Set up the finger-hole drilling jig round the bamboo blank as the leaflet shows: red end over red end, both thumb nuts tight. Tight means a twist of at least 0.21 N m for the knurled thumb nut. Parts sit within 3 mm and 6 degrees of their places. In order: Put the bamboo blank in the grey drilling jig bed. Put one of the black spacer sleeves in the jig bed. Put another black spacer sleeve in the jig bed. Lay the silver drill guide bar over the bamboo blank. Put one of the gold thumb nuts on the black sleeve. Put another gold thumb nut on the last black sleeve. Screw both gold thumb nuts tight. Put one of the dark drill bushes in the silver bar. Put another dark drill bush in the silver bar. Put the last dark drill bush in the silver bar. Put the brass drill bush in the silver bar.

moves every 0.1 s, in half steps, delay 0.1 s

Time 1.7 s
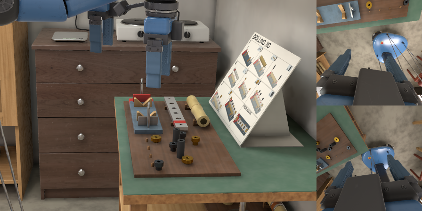C517 R503564505500600500480500402094e432520472 L465565587500600500481500402094e398532550

hold
B501504502
B503513507
R500500503 B505525513
B507536518
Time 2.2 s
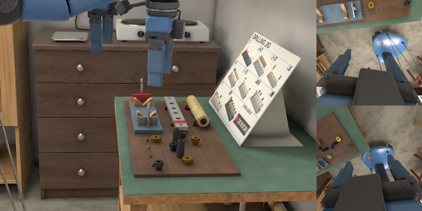C517 R505563514500600501483501401094e435520478 L465564595501600501483501401094e400532556

B508544523
B509550526
B510553528
B510553528
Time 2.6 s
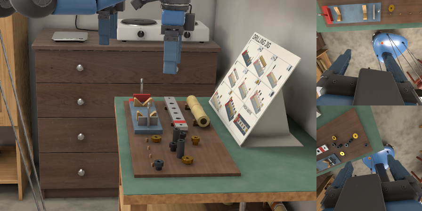C517 R513564544500600500490500400094e445520503 L466565622500600500490500400094e404532578

B509548525
B508541521
B506532517
B504521512
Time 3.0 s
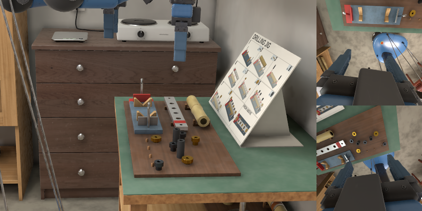C517 R517564571500600500497500400094e452520525 L465565646500600500497500400094e406532597

B502509505
hold
hold
hold
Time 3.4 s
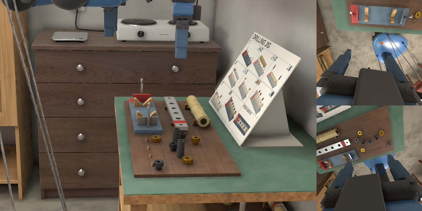C517 R517563573500600500498500400094e453520528 L465565647500600500498500400094e406532600

hold
hold
R485504487 L519508504499510502462
R467506460 L540514499499524502500
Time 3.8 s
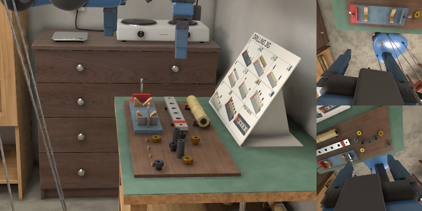C517 R515564571500600500498500400094e451521526 L468566648500600500492500400094e407532601

R451510434 L563520493500538500500
R437512419 L582524492498548499500
R432514413 L591528493498552499500
R431514414 L596530497501554498500
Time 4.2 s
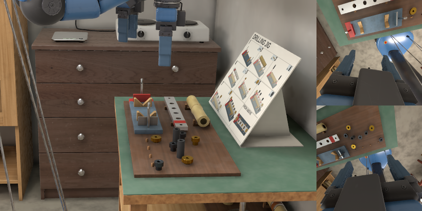C517 R503566555500600501498501400094e437529515 L484571647499600499461499408059e417533609

R431514417 L594532498501554498500
R431510417 L593532500498554499500
R431506414 L593530497498554499500
R430504412 L594528495500554497500
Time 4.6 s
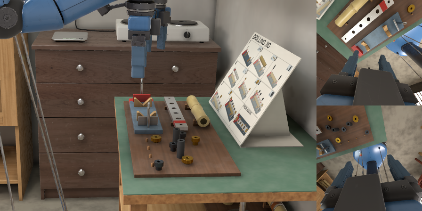C517 R488568536500600500498500400094e419533503 L505578646499600499427499432056e433531615

R430502412 L592528494500554497500
R430500412 L593530497501554498500
R431500414 L593532497501554498500
R431500414 L587530498500550497500
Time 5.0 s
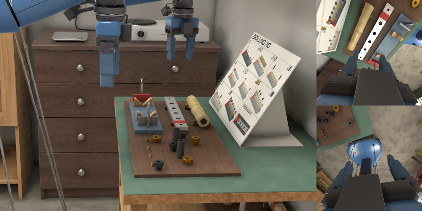C517 R472568517500600501498501400094e398531496 L526585645499600500405499467056e451526620

R432500413 L569526500500540497500
R434502417 L546520501500526497500
R445502432 L523512499501514498500
R459500451
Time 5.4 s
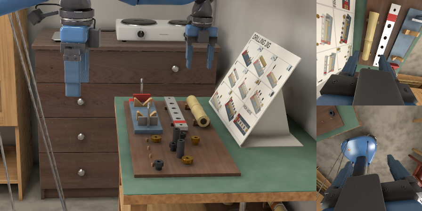C517 R457569498500600501498501400094e380526502 L537590645500600500401500489056e461520622

R478500472
hold
hold
hold
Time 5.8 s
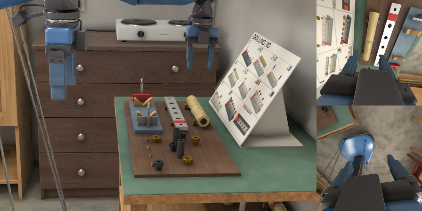C517 R456569496500600500498500400094e378525505 L537590645500600500401500489056e461520622

hold
hold
hold
R500498497
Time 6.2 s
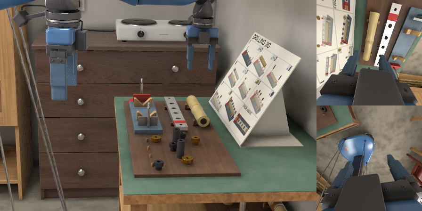C517 R456569496500600500498500400094e378525505 L537590645500600500401500489056e461520622

hold
R500500500
hold
hold
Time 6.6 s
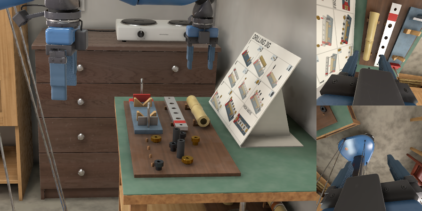C517 R456569496500600500498500400094e378525506 L537590645500600500401500489056e461520622

R500504500 L500504500
R500516500e500518500 L500516500e502516501
R500532500e500536500 L500532500e502534501
R500544500e499542502 L500544500e502542501
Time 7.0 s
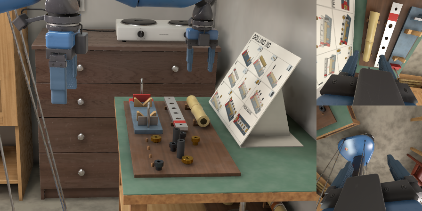C517 R456573496500600500498500400094e378528506 L537594645500600500401500489056e461524622

R500550500e497540500 L502550501e502540501
R500546500e499540502 L500546500e502540501
R500538500e500540500 L500538500e500540500
R498528499e503540500 L498528499e497540500
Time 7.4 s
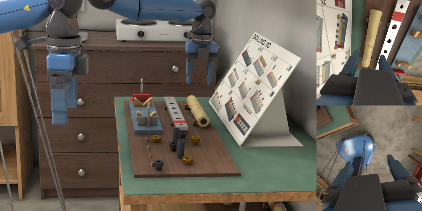C517 R456583496500600500498500400094e378537506 L537605645500600500401500489056e461533622

R498514499e503528500 L498512499e497528500
R500502500 L500502500
hold
hold
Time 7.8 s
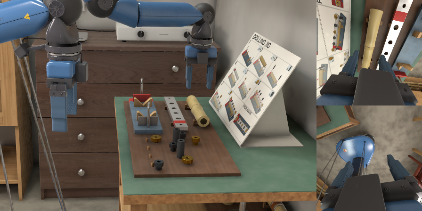C517 R456585496500600500498500400094e378541506 L537606645500600500401500489056e461537622

hold
L498522499
L498546499
L500570497
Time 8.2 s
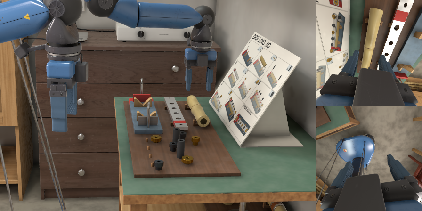C517 R456585496500600500498500400094e378541506 L536611645500600500401500489056e462536622

L501584498
L498572499
L500546500
L500522500
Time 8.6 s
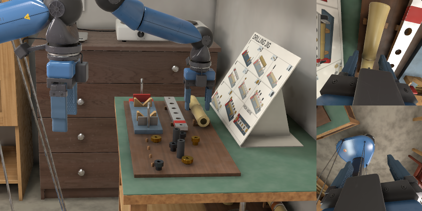C517 R456585496500600500498500400094e378541506 L537627645500600500401500489056e468531624

hold
hold
hold
L500500500
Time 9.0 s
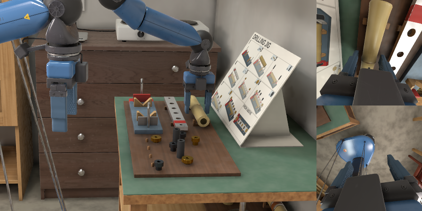C517 R456585496500600500498500400094e378541506 L536627645500600500401500489056e469531624

L500500500500500500460
L500500500500500500460
L500500500500500500460
hold
L500498500500500500460
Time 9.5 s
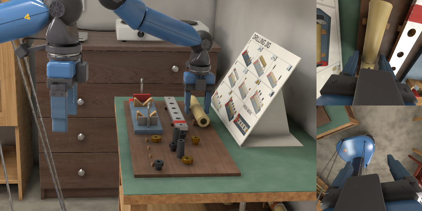C517 R456585496500600500498500400094e378541506 L537627645500600500401500489041e469531624

L500500500500500500465
L500500500
hold
L500490500
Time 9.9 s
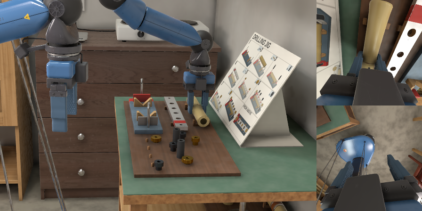C517 R456585496500600500498500400094e378541506 L537627645500600500401500489035e469531624

L500472500
L487458498
L463454496
L437462495
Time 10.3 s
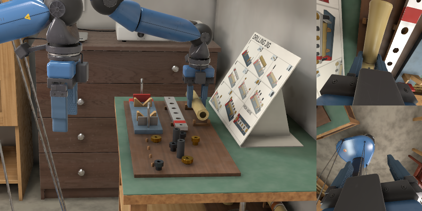C517 R456585496500600500498500400094e378541506 L532618644500600500401500489035e460537622

L415474492
L403484488
L400490488499500502500
L399496490
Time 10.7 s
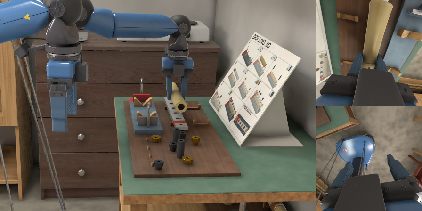C517 R456585496500600500498500400094e378541506 L510615642500600500401500489035e438546616

L399500490
L415504492
L441510493
L466512496
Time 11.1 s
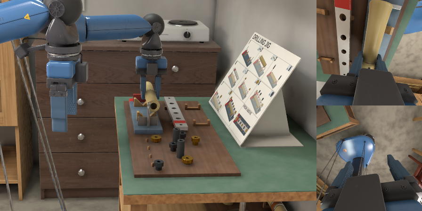C517 R456585495500600500498500400094e378541506 L494616640500600500401500489035e421549610

hold
hold
L500500500
hold
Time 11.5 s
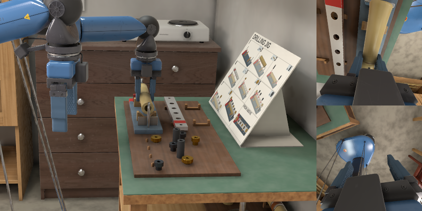C517 R456585496500600500498500400094e378541506 L494617640500600500401500489035e420549610

L498504499
L501512498
L501522498
L501528498
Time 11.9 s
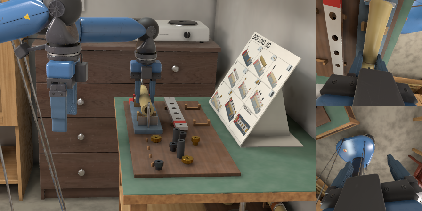C517 R456585496500600500498500400094e378541506 L493621639500600500401500489035e421549610

L500522500
L500508500
hold
hold
